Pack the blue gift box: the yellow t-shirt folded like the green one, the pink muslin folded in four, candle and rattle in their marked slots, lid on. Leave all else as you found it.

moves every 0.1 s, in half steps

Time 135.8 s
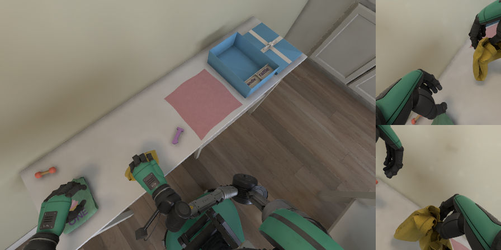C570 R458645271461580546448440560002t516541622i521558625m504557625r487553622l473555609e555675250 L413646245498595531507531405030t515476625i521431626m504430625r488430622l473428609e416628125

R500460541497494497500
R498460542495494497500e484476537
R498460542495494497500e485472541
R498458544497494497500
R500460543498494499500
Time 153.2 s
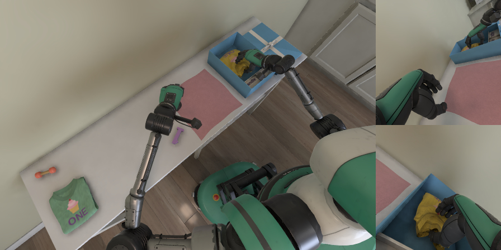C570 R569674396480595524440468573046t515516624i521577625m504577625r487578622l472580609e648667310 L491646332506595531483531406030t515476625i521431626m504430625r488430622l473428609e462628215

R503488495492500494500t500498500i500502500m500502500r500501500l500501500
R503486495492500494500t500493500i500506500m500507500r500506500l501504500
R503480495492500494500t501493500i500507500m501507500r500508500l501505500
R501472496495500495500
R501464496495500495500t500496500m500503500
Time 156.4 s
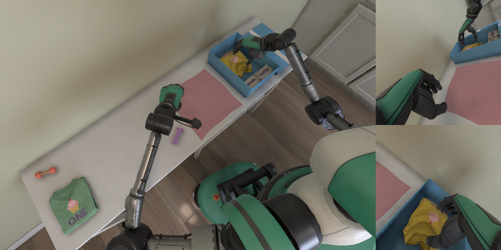C570 R565663400494600506434491575068t515506625i521588626m504589625r488589622l473590609e637655325 L491646332506595531483531406030t515476625i521431626m504430625r488430622l473428609e462628215

R489536531494508493500t500497500i500503500m500503500r500503500l500503499
R490540527494506493500t500495500i500504500m500505500r500505500l500505498
R491542521492504494500i500503500
R494534516495502495500
R494526510495500497500
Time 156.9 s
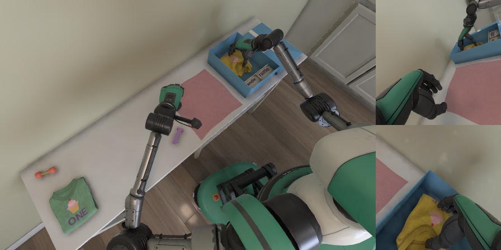C570 R563673406500600501437499577080t515500625i521594626m504594625r488595622l473594607e631652327 L491646332506595531483531406030t515476625i521431626m504430625r488430622l473428609e462628215

R498520507
R499518502
R500516502
R500514500
R498512500
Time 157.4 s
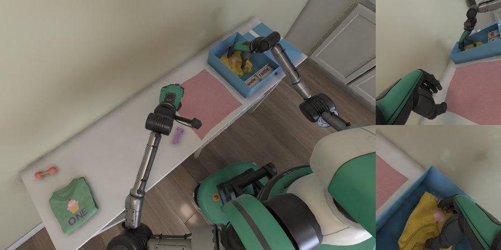C570 R563677407500600500437500577080t515499625i521594626m504594625r488595622l473594607e630652327 L491646332506595531483531406030t515476625i521431626m504430625r488430622l473428609e462628215

R498510500
R499508502
R500508502
R500508500
R500506500
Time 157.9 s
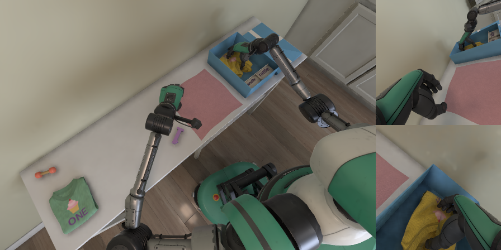C570 R562679407500600500437500577080t515499625i521594626m504594625r488595622l473594607e630653327 L491646332506595531483531406030t515476625i521431626m504430625r488430622l473428609e462628215

R500504500
hold
hold
Rm501500500
Rt501500499r500500499
Ri500500499
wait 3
Rt500500501m500500501
Ri500500501r500500501
R500498500i500499501m499499501 L500500502
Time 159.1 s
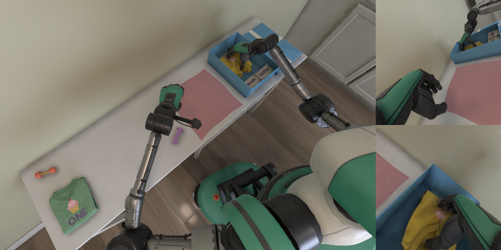C570 R562679407500600500437500577080t515499624i521595625m504594626r488595621l473594607e630653326 L491646332506595531483531407030t515476625i521431626m504430625r488430622l473428609e462628215

R500488498 L504502509498500500500
R501474496502500500500t500502500i500498500m500498500r500498500l499500500 L509504520496498501500
R502456493504500501500t500505500i500497500m500499499r500494500l500497501 L516506533496498501500
R502446491505500503500t500512500i500494500m500498499 L520508540494498501500
R503442485503496503500t500516500i500491500m500496499r500495500l500497501 L523510544494498501500
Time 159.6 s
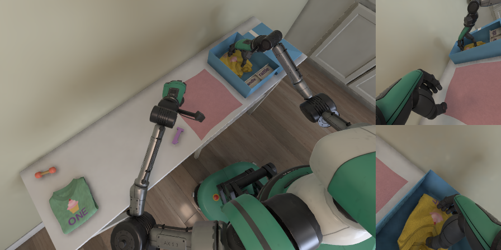C570 R563672406499600502437498577071t515505625i521590626m504592625r488590622l473590609e631652327 L493648338505596528484528405030t515476625i521431626m504430625r488430622l473428609e464632224

R505446476503492503500t500510500i500494500m500495500r500495500l499498500 L523508544494498501500
R507450469502488501500t500497500i500501500m500499501r500499500l499501500 L523510546492498502500
R508454463500484502500i500501500m500497501r500499500l499501499 L523510546492498502500
R509454463500482502500m500497500l499503499 L524510548492496502500
R509458461500482502500t500501500i500497500r500497500l500500499 L523510546494496501500
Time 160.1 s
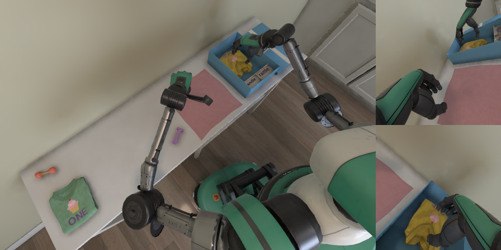C570 R564659398496600504429494570063t515509625i521586626m504587626r488587622l472588609e635652327 L499651349503598521485521403030t515476625i521431626m504430625r488430622l473428609e468636240

R504466456500482502500t500500499i500499500m500500499r500497500l500498500 L523510546494496501500
R499474453500480502500t500505500i500498500m500499500r500495500l500495500 L522510546494498499500
R495482448500478502500t500501500i500498500m500497500r500498500l500497500 L522510546494498499500
R493490444498476500500t500504500i500495500m500495500r500496500l500496500 L522510546494498501500
R492494442498476500500t500503500i500495500m500495500 L523510546493496504500
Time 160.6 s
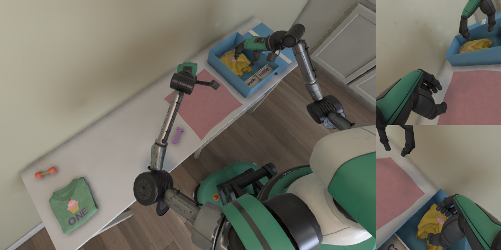C570 R564653386494600504417493556056t515512625i521582626m504583625r488582622l473583609e639654326 L504653361503599515488515402030t515476625i521431626m504430625r488430622l473428609e474637254

R492492442498474500500t500504500i500495500m500495500r500495500l500496500 L523510546492496502500
R492494442500474500500t500504500i500496500m500495500 L523510544494498501500
R493494444500476500500t500502500i500498500m500499500r500497500l500497500 L521510542494498501500
R493494454498482500500t500507499i500496499m500498500 L517508535496498501500
R497496470498488499500t499500500i500499500m500499500 L512504524498498500500
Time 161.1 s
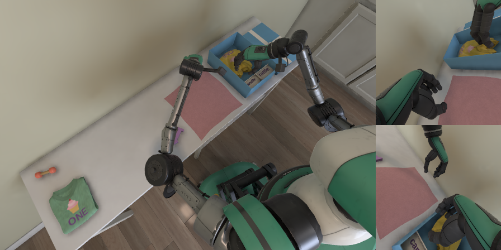C570 R562652372494600503408493538045t516518624i521576625m504578625r488576622l473578609e641656323 L509656371501600509490509401030t515476625i521431626m504430625r488430622l473428609e482635266

R498498484t500506499i500496500m500497500 L505502511
R499498494500498500500t500499500i500500501 L501500504500500500500
Rt500499500i500501500
hold
hold
hold
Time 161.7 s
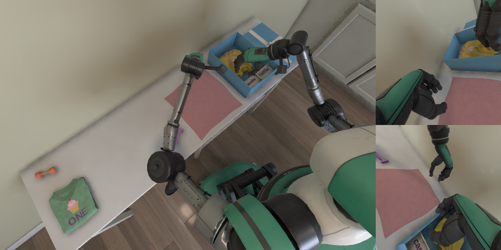C570 R562652370494600503407493536042t515518624i521576625m504575625r488576622l473578609e641656323 L510656373501600509490509401030t515476625i521431626m504430625r488430622l473428609e483635268

L500498498
R500498500
L498498499
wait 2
R500500498500498500500i500499500r500499500 L502500500
R497500488500496500500t500503500i500498500m500499500l500499500 L503502505
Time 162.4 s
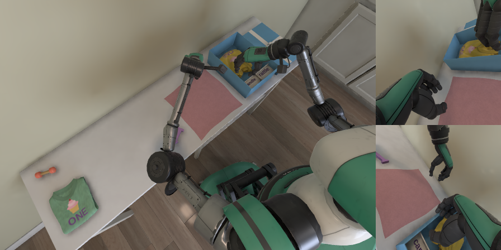C570 R562652370494600503407493535042t515518624i521575625m504575625r488576622l473578609e641656323 L510656373501600509490509401030t515476625i521431626m504430625r488430622l473428609e483635267

R497502478500492500500t500508499i500496499m500498499r500497500l500497500 L507506513
R496506466500488500500t500501500i500499500m500499500l500498500 L512510522
R494508458500484498500t500504500i500497500m500498500r500497500l500497500 L515514529498500500500
R493508452498484499500t500499501i500499501m500499501 L518516531
R492508450498482499500t500501500i500499500r500497500l500497500 L518516531
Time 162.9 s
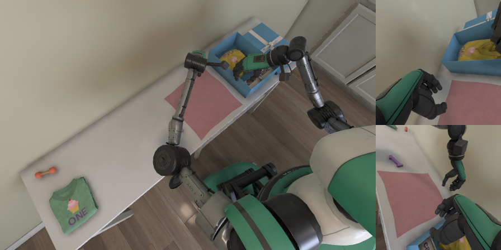C570 R560653361494600501403494524034t515523624i521572626m504573625r488572622l472574609e642658322 L513660379501600508490508401030t515476625i521431626m504430625r488430622l473428609e487634272

R492508450498482500500t500507499i500496500m500498500 L516516531
R493510452500484500500t499500500i500499500m500499500l500498500 L516516531
R497516462500486500500t500504499i500497499m500498499 L515520529498498500500
R501526469500490498500t500498501i500499500m500498500 L515524529
R505536476498492500500i501500500m500498500 L515528529498500500500
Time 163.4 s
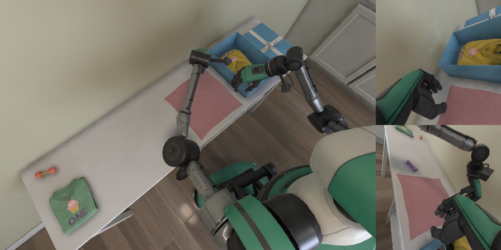C570 R559658351495600501401495512029t515526624i521569625m504570625r488570622l472572609e643661318 L516665387501600506491506401030t515476625i521431626m504430625r488430622l473428609e494633278

R505542480i500501500 L513532528
R506546484500496500500t500499500 L513532528
R507546486 L512532524499500502500
R506548492 L509532518
R506548499500498500500 L505530513
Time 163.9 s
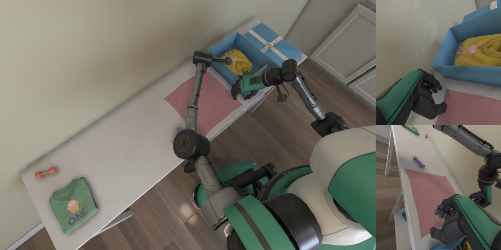C570 R561670348495600500401495510030t515524625i521569625m504570625r488570622l472572609e649666312 L519673393500600505490505401030t515476625i521431626m504430625r488430622l473428609e503633283

R504548501e509516477 L504532509
R504546501 L506530507
R502538501 L503526505
R502526501 L501516504
R502512500 L502508501
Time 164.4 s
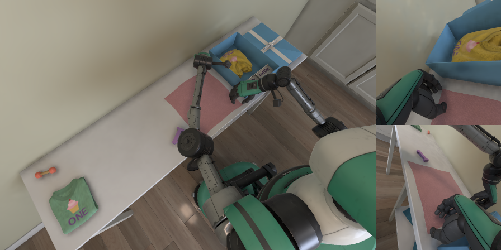C570 R561679348495600500401495509030t515524625i521569625m504570625r488570622l472572609e651668308 L520679395500600505490505401030t515476625i521431626m504430625r488430622l473428609e506634285

hold
R500500500
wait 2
R500504500 L498506500
R498512500500502500500 L498512500500500498500
R498516499 L498514500
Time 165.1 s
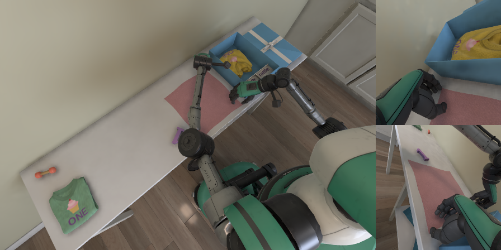C570 R561680348495600500401495509030t515524625i521569625m504570625r488570622l472572609e651669307 L520681395500600505490505401030t515476625i521431626m504430625r488430622l473428609e507634285

R498514499 L498512499
R498508500 L498508499
R500504500
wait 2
R500502500
L500500500
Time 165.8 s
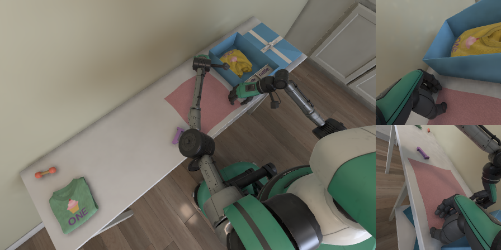C570 R561682348495600500401495510030t515524624i521569625m504570625r488570622l472572609e651669306 L519683395501600505490505401030t515476625i521431626m504430625r488430622l473428609e507635285

R500504500 L500504500
R500506500 L500508500
L500508500
L500510502
Rt501500500 L499510502
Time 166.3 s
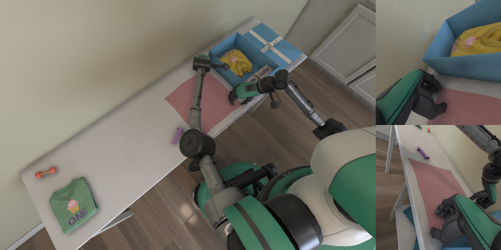C570 R561682348495600501401495510030t514524624i521569625m504570625r488570622l472572609e651669306 L519683395501600505490505401031t515476624i521431626m504430625r488430622l473428609e508635285

hold
R500508500 L498510500
R498508500i500501500r500497500l500497500 Lt500497500i500502500m500501500r500505500l499505500
Rt501505499i500499500m500499500r500495500l500495500 L498510499t501493498i500504499m500502499r500506500l499507500
R496506501t501509498i500496499m500498499 Lt501489498i500506499m500503499l500506500
Rt502513497i500495499m500497499 L500508498502498500500t501487497i500506498m500503499r500503500
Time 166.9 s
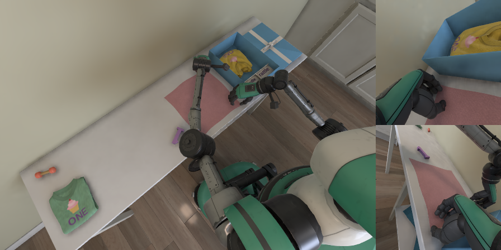C570 R561683348495600501401495510022t515530623i521567624m504568625r488565622l472567609e651669306 L519683394501600505490505401020t516469623i521436625m504433624r488436622l472434609e507635285

R494504501t501507499 L500506498t500494499i500503499
Rt501505499i500497500m500498500r500499500l500499500 L499504496502500500500t500495499i500503500m500502500r500502500l500502500
R496502501500500502500t500501500r500498500l500498500 L499504494t500499500i500501500
Rt500504500i500497500m500497500 Lt500496499i500503500m500502500r500502500l500502500
R496504501500500502500t500503500r500498500l500498500 L499506496m500503500r500502500l500502500
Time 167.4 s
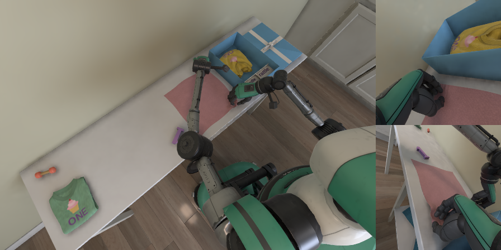C570 R560683348494600501401494510010t516538622i521563624m504565624r488563622l472565609e651669306 L519684393501600506491506401009t516461621i521440624m504436624r488439622l473437609e506637283

R496504501500500502500t500503500i500497500m500498500r500498500l500498500 L499508496502500500500t500497500i500503500
R496506501500500502500t500503500i500497500m500498500r500497500l500497500 L499508496m500502500r500502500l500502500
R496506501500500502500m500498500 L499508496t500498500i500502500m500502500r500502500l500502500
R498506500499500502500t500502500i500498500m500497500r500497500l500497500 L499510496500500500500t500498500i500502500m500502500r500503500l500502500
R498506500499500502500t500502500i500498500r500497500 L499510494i500502499m500502500l500502500
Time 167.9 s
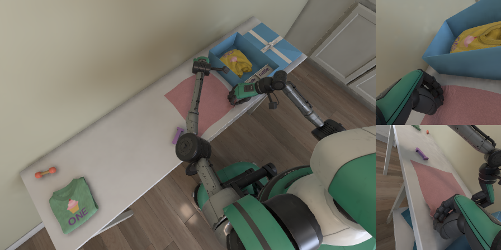C570 R559683348492600501401492510002t516543621i521558624m504561624r488559622l472561609e650670306 L519684393501600508490508401002t516458621i521443624m504440624r488442622l473440609e504638282

R496506501500500502500i500498500m500498500l500498500 L499510494500500500500t500498499i500502499m500502500l500502500
R496506501500500502500t500502499i500498499m500498500r500498500l500498500 L497510495502500500500t500498500i500502500r500501500l500502500
R498508500500500502500m500498500r500498500l500498500
R498506500t500502499 L498510499r500501500
Rt500502500i500498500 Lt500498500i500502500m500502501r500502500l500501500
R500506500498500500500 Lm500502500l500502500
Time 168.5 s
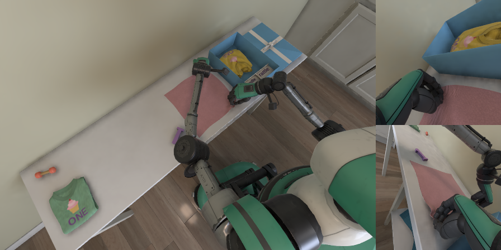C570 R558683348490599502401490510000t516544621i521558624m504558624r488556622l472558609e651670305 L519684392501599510490510401000t516456621i521445624m504442624r488444622l473442609e503639281

Lt500498499i500503499r500502500
Rt500502499i500497499m500499500r500499500l500499500 Lt500497499m500501500r500502500l500502500
Rt500503499
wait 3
R498502500 L498508499
R498498500 L497502497
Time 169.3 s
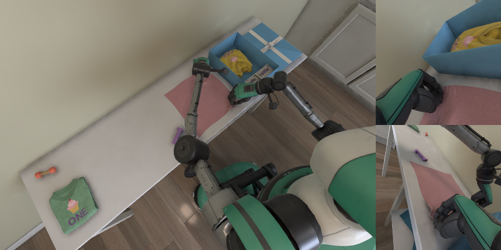C570 R558683348489599501401489510000t516544621i521557624m504557624r488555622l472557609e651670305 L519684392501600510490510401000t516455621i521445624m504444623r488447622l473445609e503639281

R498492500 L497496497496500501500
R498484499 L498488499m500501500
R498478499l500499500 L500480500i500504499
R498478499 L500478498
R498480499 L500480498t500507503i500497501m500499501r500503500l500502500
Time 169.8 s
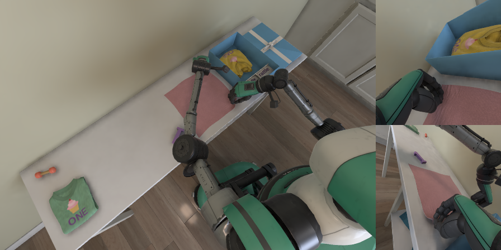C570 R558679348489599501401489510000t516544621i521558624m504557624r488555622l472557609e650670306 L519680392501600508490508401000t515456621i521445624m504445624r488447622l473445609e502638281

R498488499500500498500 Lt500504503i500501501m500502502r500506500l500505500
L500494500r500502500l500502500
R500500500 L500500500498500500500t500498501i500503501m500504501
Lt500497500i500504500m500504500
Lt500497499i500501499m500502499
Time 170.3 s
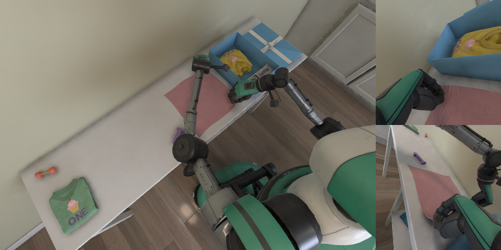C570 R557678348490600501401490510000t516544621i521558624m504557624r488555622l472556609e649669307 L519679392501600508490508401000t515458625i521447626m504449626r488450622l473447609e502637281

Lt501492497i499504498m500503498
L500498500500498500500t501491497i499505498r500499500
L502498500500494500500t500496499i500503500m500500499r500498500l500498500
R498498500 L504498501500488500500t500503500i500499500m500496500r500495500l500495500
L506498501500482500500t500509501i500494500m500492501r500493499l500493500
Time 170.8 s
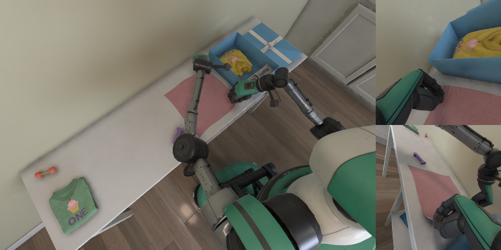C570 R557678348490600501401490510000t516544621i521558624m504557624r488555622l472556609e649669308 L519679392500600507496507400000t515458624i521446625m504447624r488446622l473444609e502638281

R499500502 L508498500500478500500t500505501i500497500m500496501r500496500l500496500
R499500502 L508498500500476500500t500508500i500493500m500493500r500493500l500493500
R499500502 L508498500498474500500t500504500i500497500m500497500r500497500l500497500
L508498500498474500500t500508500i500493500m500492500r500492500l500492500
R499500502 L508498500500476500500t500503500i500498500m500498500r500497500l500498500
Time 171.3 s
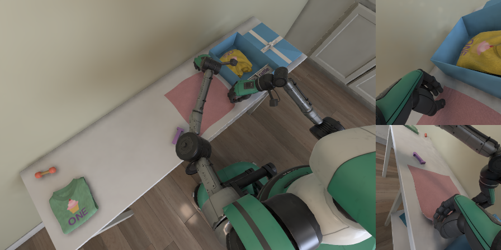C570 R557678349490600500401490510000t516544621i521558624m504557624r488555622l472556609e649669308 L521679392499600507518507402016t515469625i521438625m504437625r488437622l473435609e505638282

R497498503 L508500500500476500500t500507500i500493500m500493500r500493500l500493500
R497498503 L508504500498474500500t500502500i500498500m500498500r500498500l500498500
L511508502498472500500t500507500i500493500m500493500r500493500l500493500
R499500502 L513508501498472500500t500503500i500498500m500498500r500498500l500498500
R497500503 L511510502498472500500t501507500i500493500m500493500r500493500l500493500
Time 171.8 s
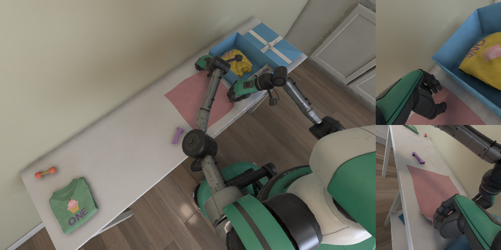C570 R556678350490600501401490510000t516544621i521557624m504557624r488555622l472556609e648669308 L523680392497600506540506409029t514475624i521431625m504431625r488430622l473429609e510638285

R497500503 L508508500498474500500t501502500i500498500m500498500r500498500l500498500e522484513
L508508500498480499500t500506500i500494500m500494500r500495500l500494500e515482513
L504504499500486500500t500504500e508486508
R500500500 L504502499500492500500m500497500r500497500l500497500
hold
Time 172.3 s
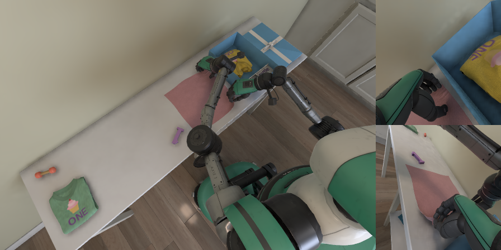C570 R556678350490600501401490510000t516544621i521557624m504557624r488555622l472556609e647669309 L524681392497600505552506415042t515481624i521425625m504425625r487424622l473422609e514635287

L500500500
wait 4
L502500500
R502500500
hold
hold
hold
L500502502500496500500
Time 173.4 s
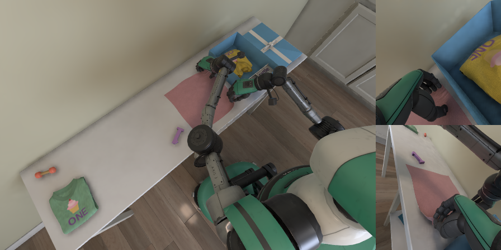C570 R556678350490600501401490510000t516544621i521557624m504557624r488555622l472556609e648669309 L525682392497600504552505415042t515481624i521424625m504425625r487424622l473422609e514634287

L501506504500490500500
L503508505500486500500e519484512
L503506505500486500500e519482512
L501504504500490500500
hold
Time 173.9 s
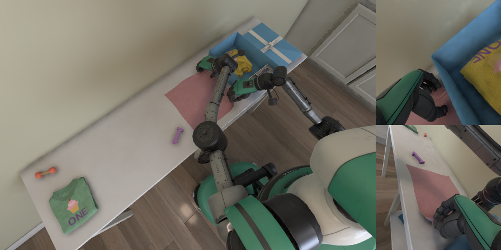C570 R556678350490600501401490510000t516544621i521557624m504557624r488555622l472556609e648669309 L525683394497600504560505420042t514482624i521424625m504425625r487424622l473422609e518632289

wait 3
L500506500
Lt502500500
L500508500
hold
Lt501498500i500502500m500502500r500502500l500502500
L500508500500500500500t501496500i500503500m500501500r500506500l500506500
Lt501498500i500502500m500502500r500501500l500501500
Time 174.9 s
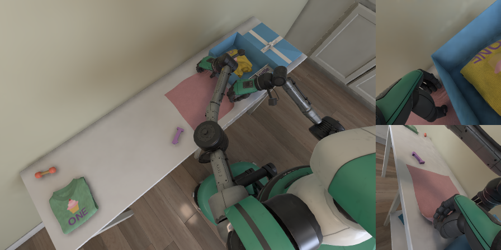C570 R556678350490600501401490510000t516544621i521557624m504557624r488555622l472556609e648669309 L525683394497600504560505420041t514482624i521426625m504426625r487425622l473423609e519631289

Lt501496500i500502500r500504500l500504500
Lt501491499i500504499m500502500r500504500l500504500
L500510500t501501500i500501500m500499500r500501500l500501500
L500508498t501497500i500503500m500502500r500503500l500503500
L500508498t500500501i500501500r500499500l500499500
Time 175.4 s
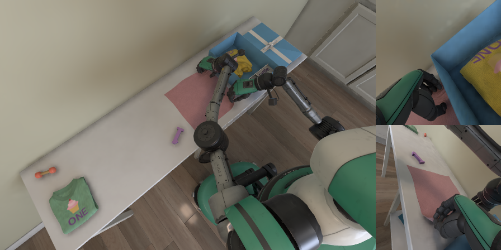C570 R556678350490600501401490510000t516544621i521558624m504557624r488555622l472556609e648669309 L525683394497600504560505420033t515476623i521429625m504427625r487430622l473428610e519632289

L500508498m500501500r500503500l500503500
L500508498502500501500t501495500i500503500m500502500r500503500l500503500
Lt500498500i500504500m500505500r500503500
Lt500498500r500501500
L498508499500500502500t500498500i500503500m500505500r500502500l500502500
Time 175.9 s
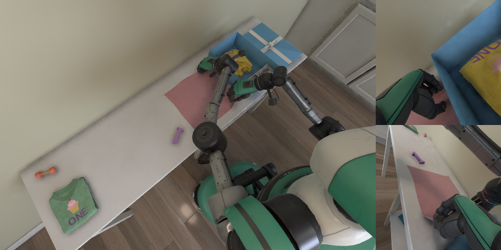C570 R556678350490600501401490510000t516544621i521558624m504557624r488555622l472556609e648669309 L526683393497600505560506420025t515473624i521434625m504433625r487434622l473432610e518632289

L500508498
Lt500497500i500503500m500504500r500503500l500503500
L498510499502500501500
L498508499t501498501i500504500m500504500r500504500l500504500
L499508496503500503500t501498501
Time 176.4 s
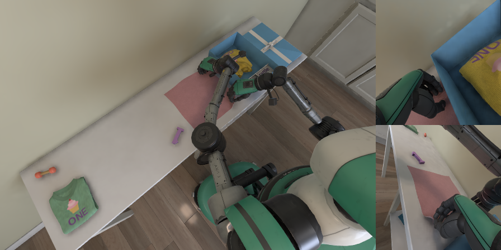C570 R556678350490600501401490510000t516544621i521558624m504557624r488555622l472556609e648669309 L526683393496600506560507420017t515470624i521438625m504438625r487438622l473436610e517633289

Lt500497500i500504500m500504500r500504500l500504500
L500510498t500496500
L498510499502500501500t500496500i500504500m500504500r500503500l500503500
L498510499503500503500
L498508499t500497500i500504500m500504500r500504500l500504500
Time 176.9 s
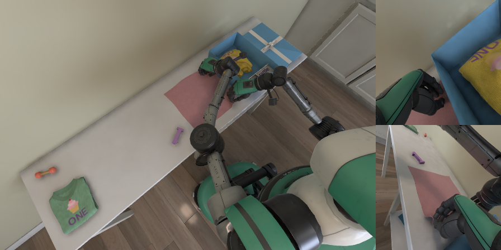C570 R556678350490600501401490510000t516544621i521558624m504557624r488555622l472556609e648669309 L526683393494600508560510421006t515464624i521444625m504443625r487443622l473441610e516634288

L498508499503500503500t500497501i500505500m500505500r500505500l500506500
Li500505500m500505500r500505500l500506500
Rm500499500 L498508499t500497501i500505500m500505500r500506500l500506500
L498510499t500495500i500505499m500505500r500506500l500505499
Lt500494500i500505499m500504500
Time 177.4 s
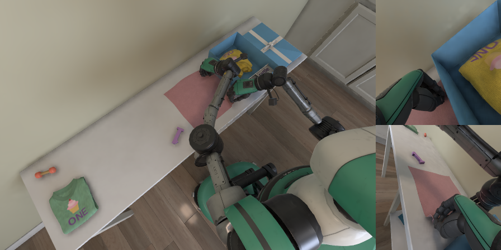C570 R556678350490600501401490510000t516544621i521558624m504557624r488555622l472556609e648669309 L526683392493599510560512421000t514460625i521449626m504451626r487451622l472449609e515634288

Ri500496499 Lt501494500l500502500
Rr500499500 Lt501494499i499502499
Lt501492497i499505498m500503498
R499500502 Lt501485495i499508497m501505498
Lt502480493i499510496m501506497
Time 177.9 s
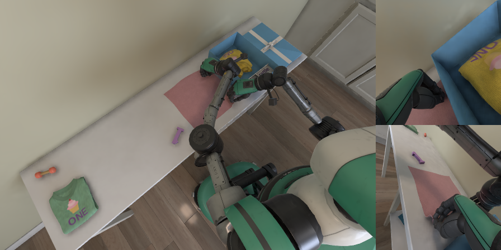C570 R556678350490600501401490510000t516544621i521557624m504557624r488554622l472556609e648669309 L527683392493599510560512421000t514459625i521451625m504452626r487453622l472451609e515635288

hold
hold
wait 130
L499500502
L497498503498502499500t502484495i498507497m500504498r500499500l500499500
L495496503495504497500t502490497i499503499m500501499r500498500l500498500e497488503
